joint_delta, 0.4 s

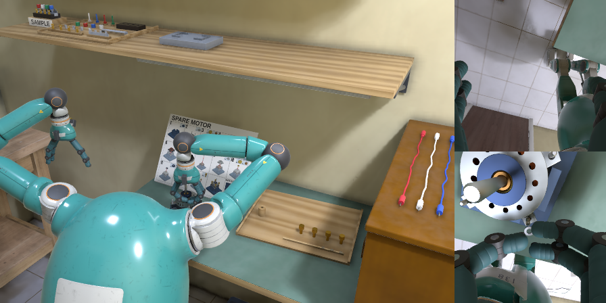R joints 124 62 -64 132 -67 95 4, 335 -94 972, 1 -2 -100, 11 -99 2, 1, tips 0 -11 130, 12 9 131, -12 6 130. L joints 127 109 -57 122 -52 115 -37, 320 341 1095, 0 0 -100, 0 -100 0, 126, tips 0 75 145, 12 -74 147, -12 -74 147. Torso joints 379. Camera -834 -500 1815, 86 20 -46, 22 -98 0

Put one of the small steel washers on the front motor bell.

R492496495504487495503499t500502499i500497499m500500500
